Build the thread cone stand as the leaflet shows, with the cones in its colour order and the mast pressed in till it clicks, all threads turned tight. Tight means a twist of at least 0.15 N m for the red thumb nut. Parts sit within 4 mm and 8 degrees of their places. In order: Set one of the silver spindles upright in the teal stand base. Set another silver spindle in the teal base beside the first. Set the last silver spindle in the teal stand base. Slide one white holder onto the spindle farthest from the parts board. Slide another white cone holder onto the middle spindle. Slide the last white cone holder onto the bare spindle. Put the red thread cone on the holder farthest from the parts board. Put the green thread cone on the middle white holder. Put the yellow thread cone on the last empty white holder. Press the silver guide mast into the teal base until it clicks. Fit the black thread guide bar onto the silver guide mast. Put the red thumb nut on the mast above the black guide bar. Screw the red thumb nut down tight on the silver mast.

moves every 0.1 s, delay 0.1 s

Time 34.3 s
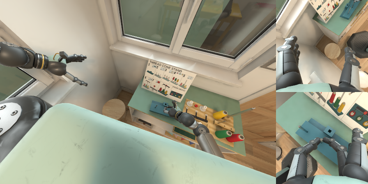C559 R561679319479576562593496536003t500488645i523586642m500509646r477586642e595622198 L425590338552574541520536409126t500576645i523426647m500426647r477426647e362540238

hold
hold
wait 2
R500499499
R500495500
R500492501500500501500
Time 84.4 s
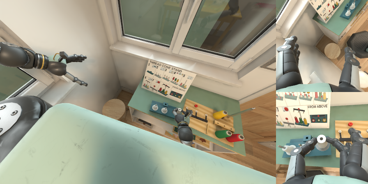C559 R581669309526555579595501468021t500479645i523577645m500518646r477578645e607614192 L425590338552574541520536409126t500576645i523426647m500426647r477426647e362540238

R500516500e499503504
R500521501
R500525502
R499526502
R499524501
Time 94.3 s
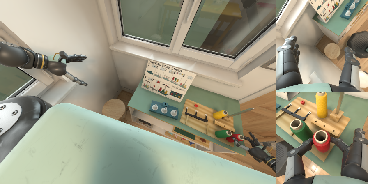C559 R683684263485562577598499520041t500470645i523589640m500528646r477590639e631589200 L424590338552575541520536409126t500576645i523426647m500426647r477426647e361540238

R500477500
R501466502499498499500i500496503r500495503
R501458506498495499500i500495503r500496502
R497451510497493499500
R490450513497492500500i500501499r500497501
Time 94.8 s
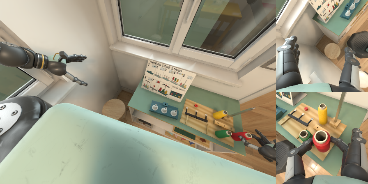C559 R684668265482563575597499524041t500470645i523584643m500528646r477584643e632581191 L424590338552575541520536409126t500576645i523426647m500426647r477426647e361540238

R479453516498491500500i500501499r500497501e502475483
R468460519498491499500i500500499r500497501e498484482
R459470519499492500500i500498501r500496502e493497483
R455477520500493500500i500496502r500497501e492505486
R452486520501493500500i500495502e491509488
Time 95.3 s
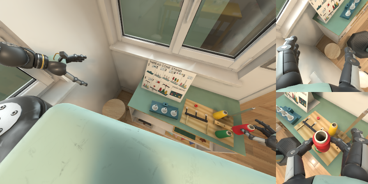C559 R668648275472567569592500538041t500470645i523583643m500528646r477579645e632572182 L424590338552575541520536409126t500576645i523426647m500426647r477426647e361540238

R451491520501493501500i500497501
R451496519501494501500i500498501
R451497519501494500500
R449499519501494501500
R449500519501494501500e496509501
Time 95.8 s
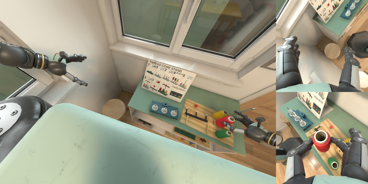C559 R640645286463566566587499549041t500470645i523579645m500528646r477577645e627578177 L424590338552575541520536409126t500576645i523426647m500426647r477426647e361540238

R450502518501494501500e498508503
R449502519502494501500e498510505
R450503519502495501500e498512508
R449503519501495501500
R449503519501494501500
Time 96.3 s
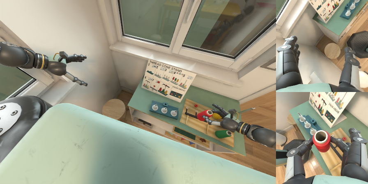C559 R609647298455564562581500559041t500470645i523578645m500528646r477577645e626585181 L425590338552575541520536409126t500576645i523426647m500426647r477426647e361540238

R449504519501494501500
R450504519501495501500
R450504518501495501500
R449504518501494500500
R451505518501494500500
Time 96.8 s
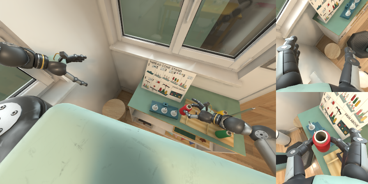C559 R584650307448563558575500566041t500470645i523578645m500528646r477577645e625594190 L425590338552575541520536409126t500576645i523426647m500426647r477426647e361540238

R450505519501494501500
R451505519501494501500
R452505518501494501500
R455505517501495501500
R462505514500496500500
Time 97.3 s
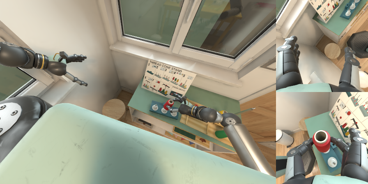C560 R557653318441561553567500575041t500470645i523578645m500528646r477577645e617609205 L425590338552575541520536409126t500576645i523426647m500426647r477426647e361540238

R469504510500496500500
R479503507
R487502504500499501500
R494500501
hold
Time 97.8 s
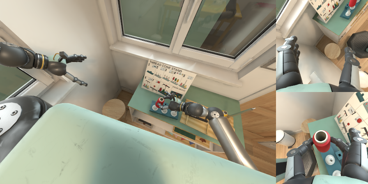C560 R544655323438561550563500578041t500470645i523578645m500528646r477577645e610616215 L425590338552575541520536409126t500576645i523426647m500426647r477426647e362540237

hold
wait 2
R501499499
R502499498
hold
hold
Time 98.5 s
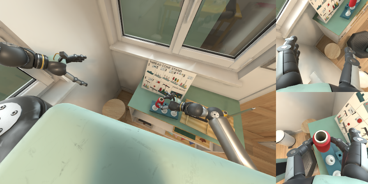C560 R544655322438561550563501578041t500470645i523578645m500528646r477577645e610616215 L425590338552575541520536409126t500576645i523426647m500426647r477426647e362540238

hold
R496505504
R493511509499499500500
R494518507
R497523504
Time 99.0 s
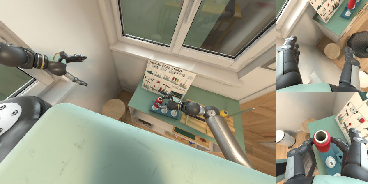C559 R542659325438561549562501578041t500470645i523578645m500528646r477577645e608618218 L425590338552575541520536409126t500576645i523426647m500426647r477426647e362540238

R499525500
R500525499
R501525498
R501523499
R500517499
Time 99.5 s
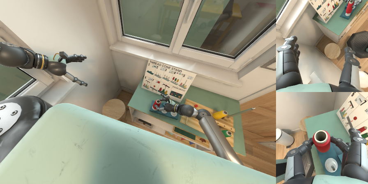C559 R542673326438561548562501578041t500470645i523578645m500528646r477577645e604620218 L425590338552575541520536409126t500576645i523426647m500426647r477426647e362540238

R500512499
R501507499
R501503498
hold
hold
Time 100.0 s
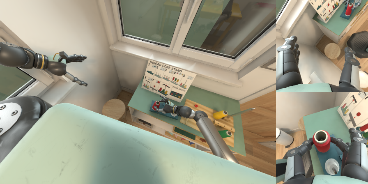C560 R542678326438561549562501578041t500470645i523578645m500528646r477577645e602621218 L425590338552575541520536409126t500576645i523426647m500426647r477426647e362540237

hold
Rt500507499m500489498
Rt500501500m500499500
R500499499t500499500m500501500
R501498499
R505492496t500499500m500500499
R510485492t500499500i500502499m500501500r500502499
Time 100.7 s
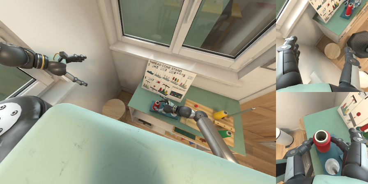C560 R542678326438561549562501578044t500469645i523578645m500531647r477577645e602621218 L425590338552574541520536409126t500576645i523426647m500426647r477426647e362540238

R518481486500502500500t500495500i500503499m500504500r500503499
R526480482500505500500t500493500i500513493m500506500r500514493
R537485477501510500500i500514492r500517491
R544491474501514500500i500512492m500504500r500516490
R547494472501516500500i500510493r500511492
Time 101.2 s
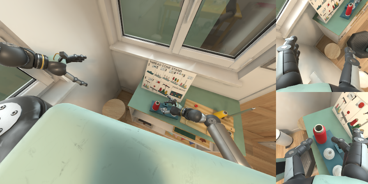C560 R554669318442562554569501573054t500463645i523588640m500535646r477589640e609616206 L425590338553574541520536409126t500576645i523426647m500426647r477426647e362540237

R546496473500516500500i500509493
R546498472500516500500i500508493r500507493
R546500471501516500500
R545502469501516499500i500503497r500504496
R544502469500517499500r500502498
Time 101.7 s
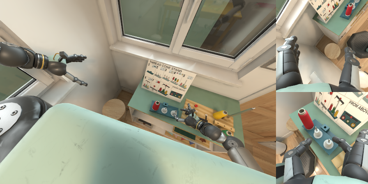C559 R580667304461561569587500549058t500462645i523599632m500537646r477598633e612603181 L425590338553574541520536409126t500576645i523426647m500426647r477426647e361540238

R545504469500517500500
R544504469501517500500r500502498e487482469
R544505468500517499500
R544505469500517499500i500504496
R544505469500517500500
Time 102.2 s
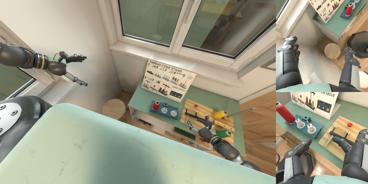C559 R607669285488561578599500516058t500462645i523600632m500537646r477596635e604591160 L425590338552574541520536409126t500576645i523426647m500426647r477426647e361540238

R543505468500517500500
R544505469500517499500e481495484
R544505470500517499500e484497488
R545505472500517500500e485499490
R546505474500517500500e488502495
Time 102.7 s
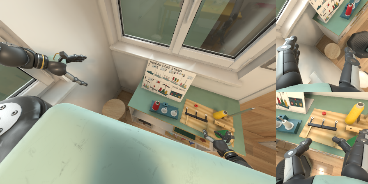C559 R629672270510561578599499487058t500462645i523600632m500537646r477596635e596589153 L425590338552574541520536409126t500576645i523426647m500426647r477426647e362540238

R546504479501515499500e494504500
R546503484500513499500
R541502494500510500500
R533502501500506500500
R523501505500503499500
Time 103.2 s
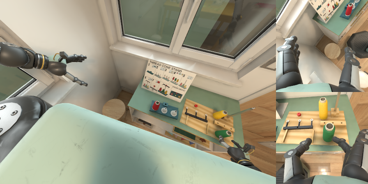C559 R654674260530561573593499462058t500462645i523600632m500537646r477596635e594591154 L425590338552574541520536409126t500576645i523426647m500426647r477426647e361540238

R513500506
R505499504
R501499501
hold
hold
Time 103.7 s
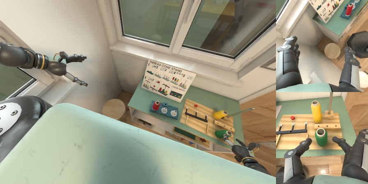C559 R661674262533560573592498460058t500462645i523600632m500537646r477596635e597593157 L425590338552574541520536409126t500576645i523426647m500426647r477426647e361540238

hold
hold
hold
R499500501
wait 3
R502507506500500501500
R503514512
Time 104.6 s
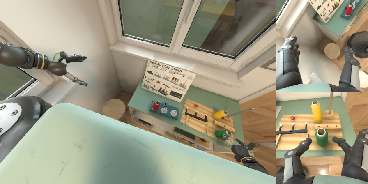C559 R661675263533561573592499460058t500462645i523600632m500537646r477596635e597593157 L425590338552574541520536409126t500576645i523426647m500426647r477426647e361540238

R504517515500501501500
R505519515
R504515511
R503510507
R501505503
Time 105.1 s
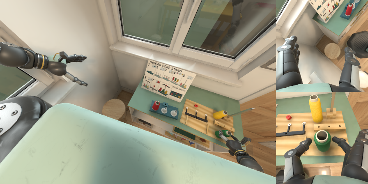C559 R663684270533561572591500459058t500462645i523600632m500537646r477596635e600601165 L425590338552575541520536409126t500576645i523426647m500426647r477426647e361540238

hold
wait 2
Rt500502500i500503497m500499500r500507494
Rt500505500m500495500
hold
R500500500500499500500t500505500i500503497m500495500
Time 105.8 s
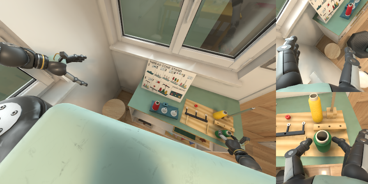C559 R664685271533561572591500459053t500464645i523599632m500535646r477599632e600602166 L425590338552575541520536409126t500576645i523426647m500426647r477426647e361540238

Rt500505500m500495500e504497499
R500500500500500500500t500505500
Rt500505500m500500501
Rt500501500m500499500
Rt500504499i500503497m500491498r500501499
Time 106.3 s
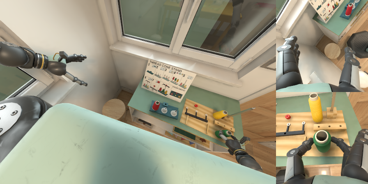C559 R664684271532561572592499460045t500469645i523599633m500532647r477600631e601601166 L425590338552575541520536409126t500576645i523426647m500426647r477426647e361540238

Rt500509498i500499500m500481495r500498502
Rt500513496i500496503m500477493r500495504
Rt500514496i500495504m500479494r500493506
Rt500515496i500496503m500479494r500493505
Ri500498502r500493505
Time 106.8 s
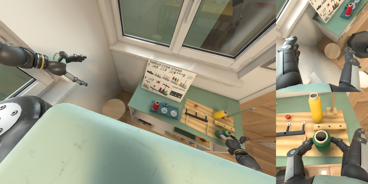C559 R664684271532561572592499460041t500470645i523592638m500529646r477595636e601601166 L425590338552574541520536409126t500576645i523426647m500426647r477426647e361540238

Ri500498501r500494504
Rr500494504
Ri500498501
R500498499i500496502r500496502
R499490500i500495503
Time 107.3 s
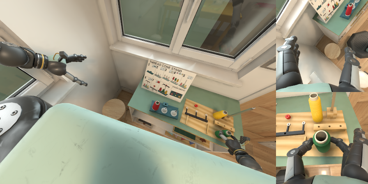C559 R664684271532561572592500460041t500470645i523588640m500529646r477587641e601601166 L425590338552575541520536409126t500576645i523426647m500426647r477426647e361540238

R496481502500499500500
R484478507500495500500i500495502r500497501
R471480513501490500500i500497501r500496502
R462480518501486500500e508486494
R457480520500484500500i500496502r500496502
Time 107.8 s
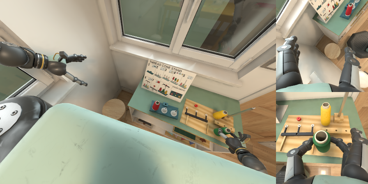C559 R654675275524561576595500469041t500470645i523582643m500529646r477582643e601597163 L425590338552574541520536409126t500576645i523426647m500426647r477426647e361540238

R456481521500483500500
R455481521500483500500
R455481521500484500500e514490504
R455481521501484501500e516491507
R454482521501483501500e517492510
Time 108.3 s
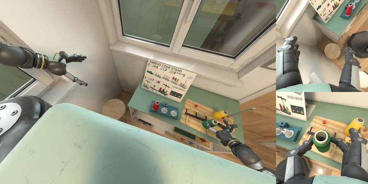C559 R629665286501561579600499500041t500470645i523578645m500529646r477579645e607590162 L425590338552575541520536409126t500576645i523426647m500426647r477426647e361540238

R454482522500483500500
R454483522500483500500
R454484522500483500500
R453486522500482500500
R453488522500482501500
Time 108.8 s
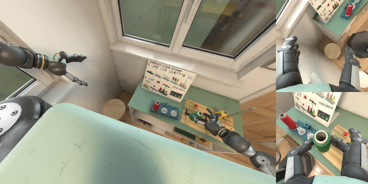C559 R603656298476561575595499531041t500470645i523578645m500529646r477579645e617589170 L425590338552575541520536409126t500576645i523426647m500426647r477426647e361540238

R454492522500483501500
R453495523501483501500
R454498522501483500500
R456500520500484500500
R462502517500486501500
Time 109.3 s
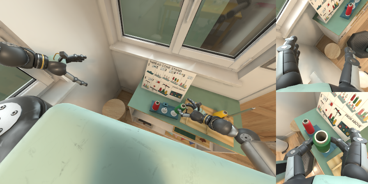C559 R575654311451561562578500562041t500470645i523578645m500529646r477579645e622599193 L425590338552575541520536409126t500576645i523426647m500426647r477426647e361540238

R469502514500488501500
R480502509500492500500
R488502505500496500500
R493501501500498500500
hold
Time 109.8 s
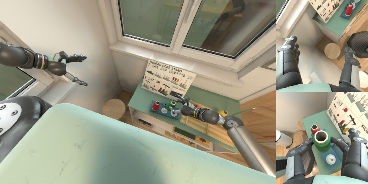C560 R564655316443561555570500572041t500470645i523578645m500529646r477579645e620605203 L425590338552575541520536409126t500576645i523426647m500426647r477426647e361540238

hold
hold
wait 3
R501498498
hold
hold
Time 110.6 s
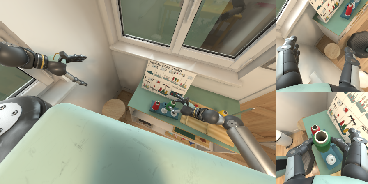C559 R564655316443561555569500572041t500470645i523578645m500529646r477579645e620605203 L425590338552575541520536409126t500576645i523426647m500426647r477426647e361540238

hold
R495506504
R491513508499500500500
R493519506
R497523503
R498526500
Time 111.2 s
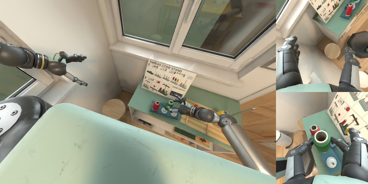C560 R562660319443561554569501572041t500470645i523578645m500529646r477579645e618609206 L425590338552575541520536409126t500576645i523426647m500426647r477426647e362540238

R500525499500500500500
R500525498
R500523499
R500518499
R501512499
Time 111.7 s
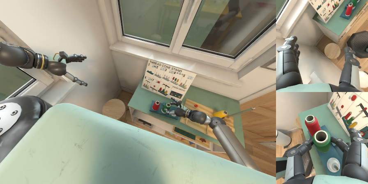C559 R561674319442561554569501572041t500470645i523578645m500529646r477579645e613613208 L425590338552575541520536409126t500576645i523426647m500426647r477426647e361540238

R500506499
R500503499
hold
hold
hold
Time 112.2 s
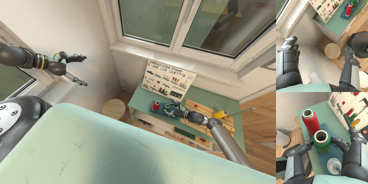C559 R561678319443561554569501572041t500470645i523578645m500529646r477579645e612614208 L425590338552574541520536409126t500576645i523426647m500426647r477426647e362540238

Rt500507499m500489498
Rt500501500m500499500
Rt500499500m500501500
R501498498
R504493496t500499500m500501500
R508487493t500499500
R516481489500503500500t500495500i500502499m500504500r500502499
R523479487500506500500t500493500i500513493m500506500r500512493
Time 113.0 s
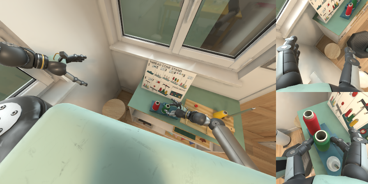C560 R564674317443561555570501572046t500468645i523578645m500531646r477579645e615611204 L425590338552575541520536409126t500576645i523426647m500426647r477426647e362540238

R530485489501511501500t500494500i500514492r500516490
R536491492501516501500i500514492r500516490
R538494494501518500500i500513491r500512492
R538495494501518500500i500511492r500508494
R537498494501518500500r500506495e498491478
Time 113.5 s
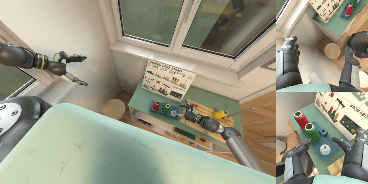C559 R580668313457561567584501554057t500462645i523595636m500536646r477596635e617605192 L425590338552574541520536409126t500576645i523426647m500426647r477426647e361540238

R537500494500518500500i500504496
R538501495500518500500i500503497
R538502495501518500500i500504497r500502499
R538503494501518499500i500503498
R538504494500519499500i500503497
